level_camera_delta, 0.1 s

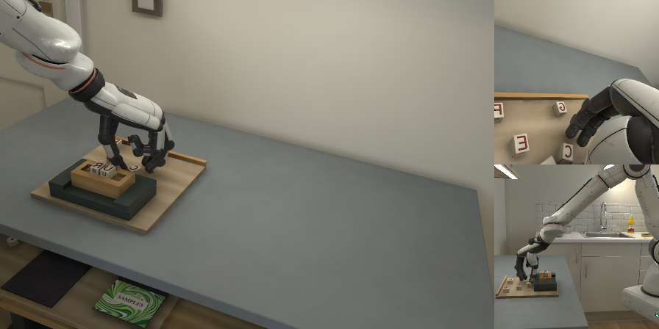R -177 494 821, 3 100 1, 89 -3 46, 31, tips 22 40 176, 34 93 178, 9 93 177, -14 57 94, -31 56 85. Camera 539, 5 50 87, 99 -10 0

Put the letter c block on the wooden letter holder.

R501505500500500500495t500503500i500496500m500497500r500500500l500500500
